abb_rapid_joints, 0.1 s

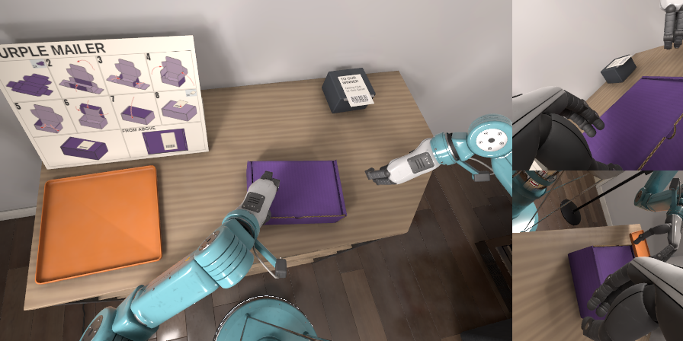R joints 62 52 -49 95 98 -79 -89, 502 -236 117, 38 6 -92, -40 91 -10, 11, tips 16 37 122, 21 61 124, 4 64 124. L joints 31 25 -41 134 16 -81 41, 440 48 116, 20 -27 -94, -91 31 -28, 49, tips 15 -15 124, 22 -79 126, 5 -79 125. Torso joints 320. Base. Camera 261 140 694, 40 -11 -91, -8 -99 8
T_ROB_R: MoveAbsJ [61.8,52.0,-49.1,95.1,98.3,-79.1,-88.5], vmax, fine, tool0;
T_ROB_R: g_MoveTo 11.1;
T_ROB_R: Set_thumb [15.8,36.5,121.9];
T_ROB_R: Set_index [20.8,61.5,123.9];
T_ROB_R: Set_middle [4.1,63.8,124.4];
T_ROB_L: MoveAbsJ [31.2,24.7,-40.8,133.5,16.3,-80.7,40.9], vmax, fine, tool0;
T_ROB_L: g_MoveTo 49.3;
T_ROB_L: Set_thumb [15.1,-14.8,124.5];
T_ROB_L: Set_index [21.5,-78.9,125.6];
T_ROB_L: Set_middle [4.7,-79.3,125.1];
Set_torso [320.1];
Set_base [0.0,0.0,0.0];

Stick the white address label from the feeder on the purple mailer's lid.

T_ROB_R: MoveAbsJ [65.7,49.8,-53.0,96.1,87.6,-80.3,-95.0], vmax, fine, tool0;
T_ROB_R: g_MoveTo 23.7;
T_ROB_R: Set_thumb [15.3,27.5,124.8];
T_ROB_R: Set_index [20.7,66.8,125.8];
T_ROB_R: Set_middle [4.1,67.0,125.9];
T_ROB_L: MoveAbsJ [38.3,29.1,-28.2,122.3,47.8,-80.3,17.3], vmax, fine, tool0;
T_ROB_L: g_MoveTo 49.7;
T_ROB_L: Set_thumb [15.3,-14.8,124.6];
T_ROB_L: Set_index [21.5,-78.8,125.7];
T_ROB_L: Set_middle [4.6,-79.4,125.0];
Set_base [0.0,-0.1,0.0];
